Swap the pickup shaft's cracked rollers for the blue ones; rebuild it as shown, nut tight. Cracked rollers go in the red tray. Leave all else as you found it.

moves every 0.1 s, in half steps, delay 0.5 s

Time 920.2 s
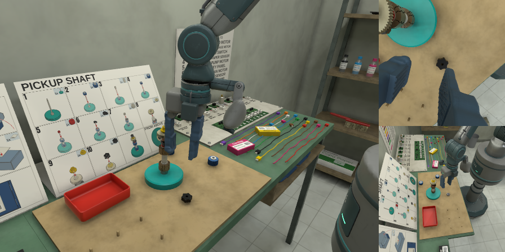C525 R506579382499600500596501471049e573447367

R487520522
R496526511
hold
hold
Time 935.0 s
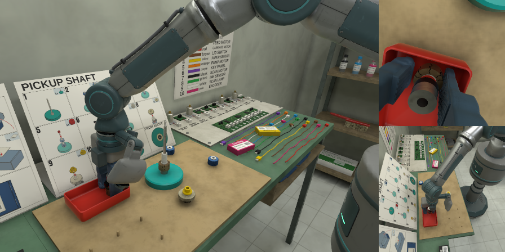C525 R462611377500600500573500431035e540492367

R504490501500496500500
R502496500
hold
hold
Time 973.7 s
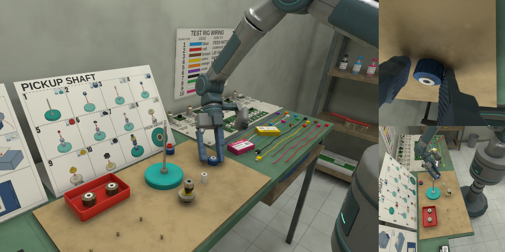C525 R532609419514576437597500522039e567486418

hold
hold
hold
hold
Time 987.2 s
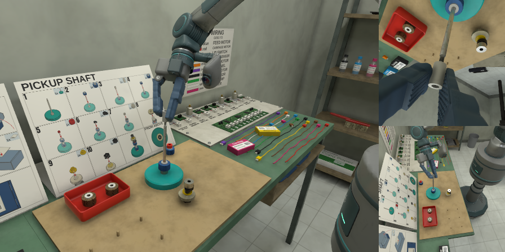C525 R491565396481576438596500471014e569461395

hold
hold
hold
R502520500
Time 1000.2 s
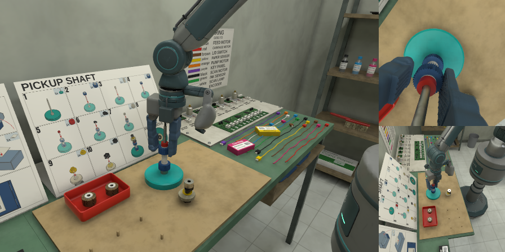C525 R494591399500600500595500470036e560462377

R502420500
R510444490
R522472474
R536502454500500500496
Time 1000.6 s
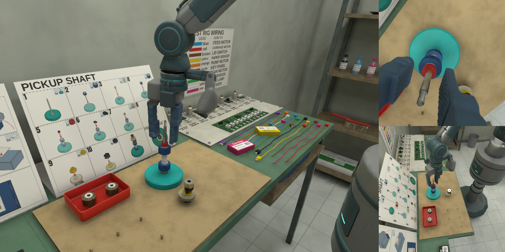C525 R495579398500600500595500470036e565456376

R547534438
R552558433
R550574437
R541578449
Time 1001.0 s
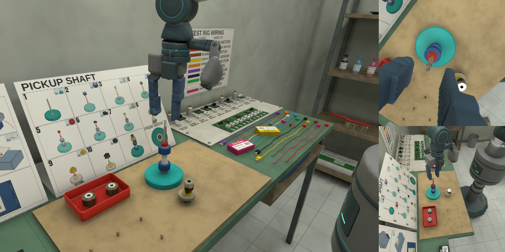C525 R496564397500600500595500470036e572449373

R532576462
R521566476
R513552486
R507534495
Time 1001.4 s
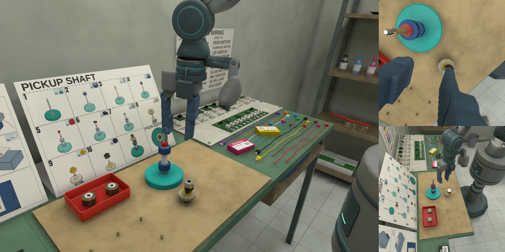C525 R505573384500600500595500470036e575446368

hold
hold
R502496500
hold
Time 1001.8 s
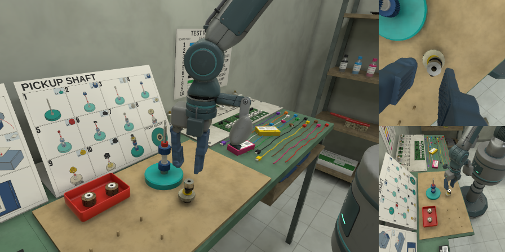C525 R511590376500600500595500470032e570450366

R502510500500498500500
R502530498500494500500
R502542498500492500500
R502540500
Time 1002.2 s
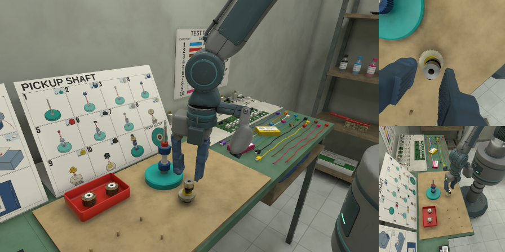C525 R511593376500600500595500470032e567452366

R502530500
R504520501
R502510500
R498502502
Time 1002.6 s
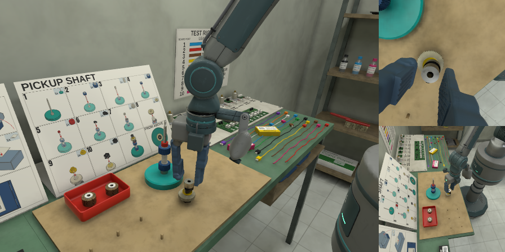C525 R511596376500600500596500472032e565454366

hold
hold
hold
R502498500500500500486
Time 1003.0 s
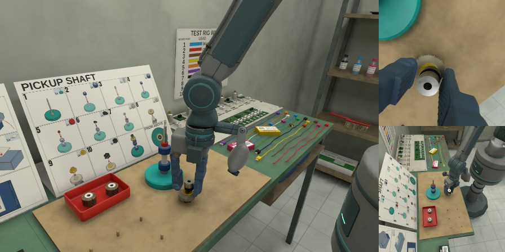C525 R511604376500600500597500474032e561458367

hold
hold
hold
hold
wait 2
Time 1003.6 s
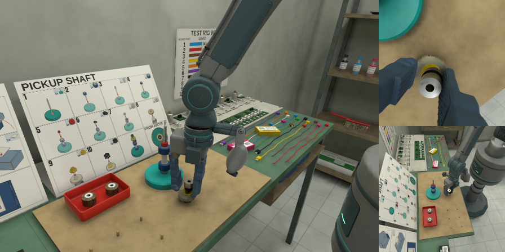C525 R510604376500600500597500474032e560459367

hold
R501470504
R498442510500498502500
R490418518500492500500
R482406527500486500500
R474402536500484500500
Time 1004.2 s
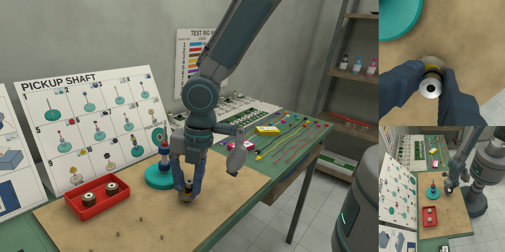C525 R510604376500600500597500474023e560459367

R473404542500482500500
R473412542500484498500
R474422540502486498500
R474438536502490500500
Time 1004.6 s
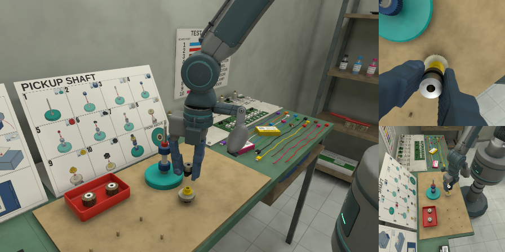C525 R509591378500600500598500478023e566453367

R477454532500494502500
R485480525
R490500518
R496504507
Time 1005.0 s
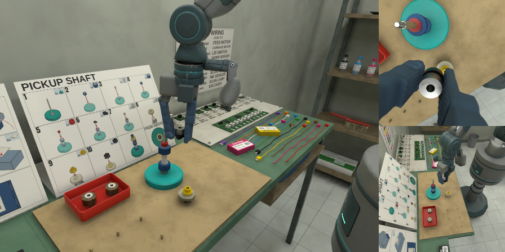C525 R503572387500600500600500491023e574447369

hold
hold
hold
R491504513
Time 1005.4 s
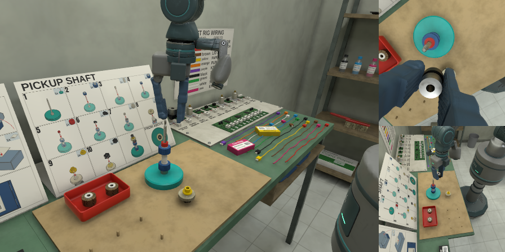C525 R498565393500600499600500495023e574447371

R483508523
R483512525
R488512518
R496512509502498500500
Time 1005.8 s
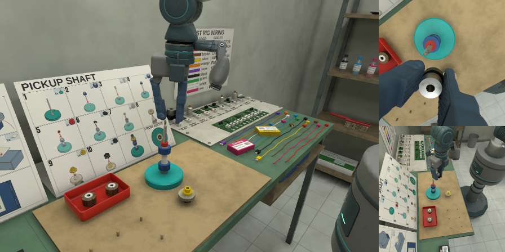C525 R497565394500600500600500495023e574448372

R502508502
R504510501
R504514503
R502516502
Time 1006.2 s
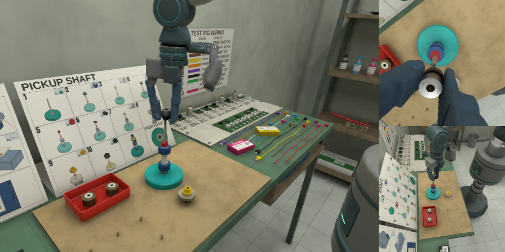C525 R494568398500600499600500495023e571451374

R502514500
R503506496
R501500494
hold
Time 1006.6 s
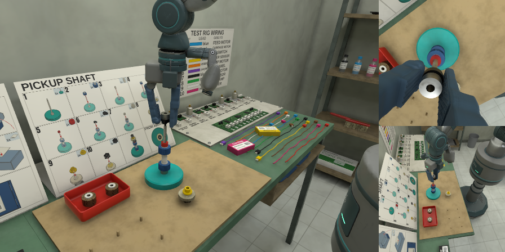C525 R494570399500600500600500496023e569452375

R502496498
R504496501
R504498503
R504500503
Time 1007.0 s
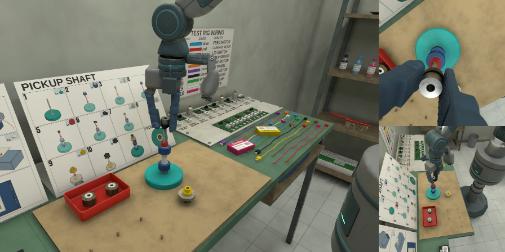C525 R493573399500600500600500496023e568454375

R502504502
R502502500
hold
hold
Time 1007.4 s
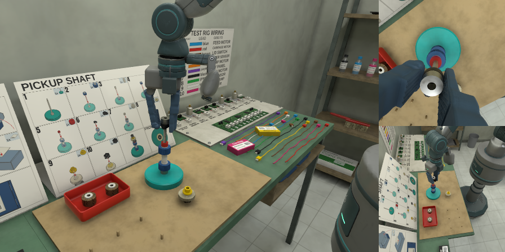C525 R493573399500600500600500496023e568453375

R504518501
R504538501
R502544500
R502536500
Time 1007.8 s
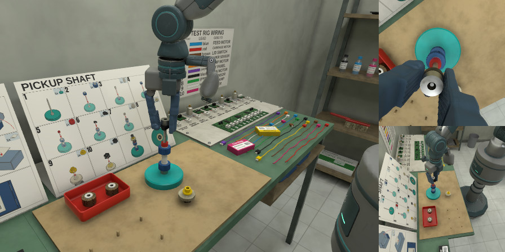C525 R493574399500600500600500496023e567454375

R504524499
R504516499
hold
hold
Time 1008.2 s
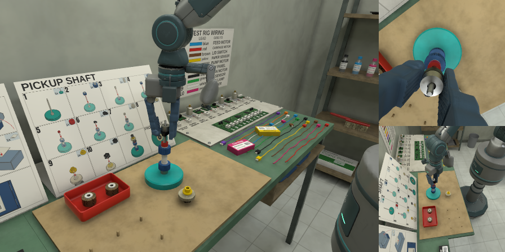C525 R493580399500600500600500496023e565456376

R502498500
hold
R502498500500500500510
R502498500500500500505
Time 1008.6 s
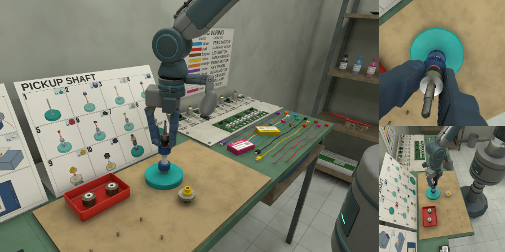C525 R493585399500600500600500496023e563459376

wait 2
R504496501
R504492501
R504486499
R504462499
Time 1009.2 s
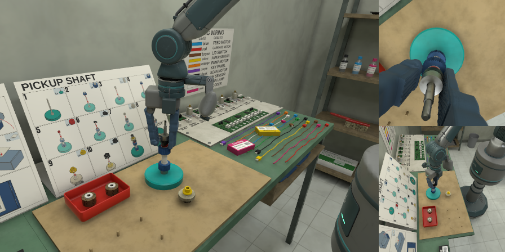C525 R493586399500600500600500496033e562459377

R504434501
R502416500
R502416500
R505430497
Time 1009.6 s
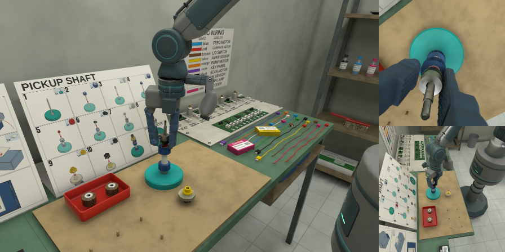C525 R494585399500600500600500496028e563459377

R507452493500502500500
R519486477500504500500
R532520462498508500521
R545550448498514500500
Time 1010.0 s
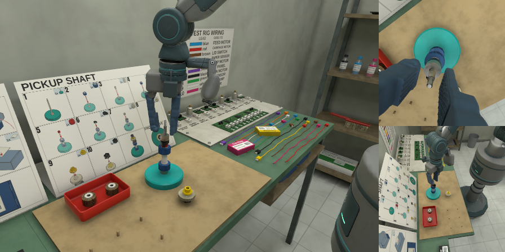C525 R494575399500600500600500496028e568453375

R551572441500518500500
R549584439500522500500
R546588442500522500500
R540584453500518500500
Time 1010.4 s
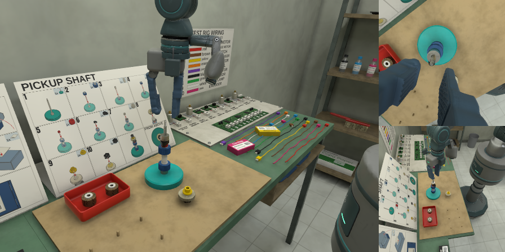C525 R496563397500600500600500494028e573448372

R532574464498512500500
R523560476498508500500
R515544487
R507522495
